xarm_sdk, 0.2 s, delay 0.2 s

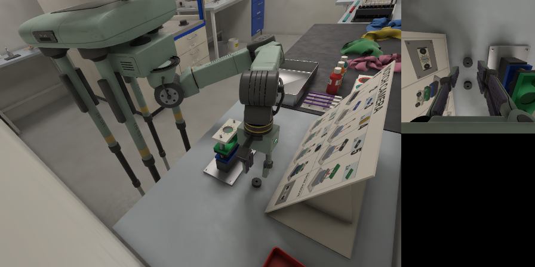R 620 -170 80, 0 0 -100, -99 15 0, 39. Base. Camera 722 -529 532, -46 62 -64, 86 48 -16
arm.set_servo_cartesian([620.3, -170.3, 80.1, 179.9, 0.3, -98.5])
arm.set_gripper_position(278)
base.move(0.0, 0.0, 0.0)

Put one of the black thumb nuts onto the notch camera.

arm.set_servo_cartesian([621.0, -171.0, 59.8, 180.3, 0.0, -98.6])
base.move(-0.1, 0.0, 0.0)
